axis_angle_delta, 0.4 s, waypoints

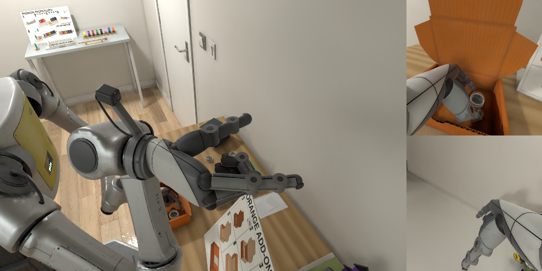R 514 -506 691, 99 -10 12, -10 -100 -1, 74, tips 9 -10 133, 16 112 134, 6 47 81, -11 43 71. L 443 -117 23, 32 -56 -76, -87 -49 0, 35, tips 13 -14 134, 17 -83 136, 7 -48 74, -11 -44 67. Base. Camera 364 -690 908, 27 70 -66, 92 -39 -4

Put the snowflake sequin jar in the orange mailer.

right position: 0.0 -0.1 0.0; rotation: -0.76 -0.49 -0.42 0.1; gripper: 7.4; thumb: 0.0 0.0 0.0; index: 0.0 0.0 0.0; middle: 0.1 0.0 0.1; ring: 0.0 0.0 0.0
left position: 0.1 0.0 1.9; rotation: 0.28 0.22 -0.93 0.4; gripper: 3.2; thumb: 0.1 -0.3 0.0; index: 0.0 0.0 0.0; middle: 0.0 0.1 0.6; ring: 0.0 0.0 0.5
base: 0.0 0.0 0.0
